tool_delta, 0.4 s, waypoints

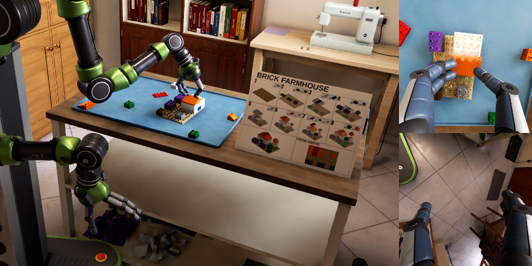R -181 815 915, 51 86 -5, 85 -52 -7, 126, tips 0 -75 146, 12 74 147, -12 74 147. L 14 722 1627, 10 96 26, 89 3 -46, 31, tips 0 23 144, 12 -25 146, -12 -25 146. Base. Camera 817, 3 49 87, 100 -7 0

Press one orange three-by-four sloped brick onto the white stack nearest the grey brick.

R500500500i500500500m500500500 L495499505501513500490t500493499i500506500m500506500 B500500500
